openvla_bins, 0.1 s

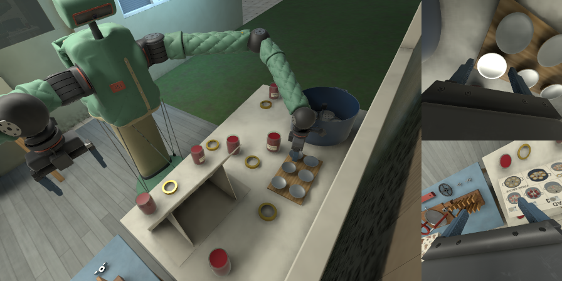R -347 96 571, 14 70 70, 74 -54 40, 110. L 404 56 1007, 14 70 70, -42 68 -60, 77. Base. Camera 1621, -14 -70 -70

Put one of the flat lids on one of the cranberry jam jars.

128 128 128 128 128 128 255 128 128 128 128 128 128 140 128 128 128
